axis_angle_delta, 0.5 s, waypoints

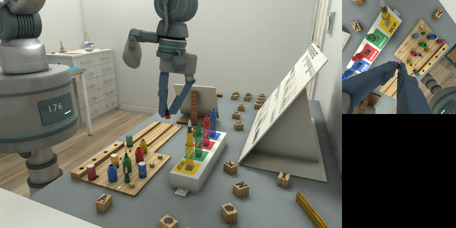R 650 -87 131, -12 -4 -99, -92 -36 12, 7. Base. Camera 915 -613 336, -40 85 -34, 91 42 -2

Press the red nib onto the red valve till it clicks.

position: 8.8 5.0 0.9; rotation: 0.01 0.09 -1.00 42.5; gripper: 0.4
base: 0.0 0.0 0.0
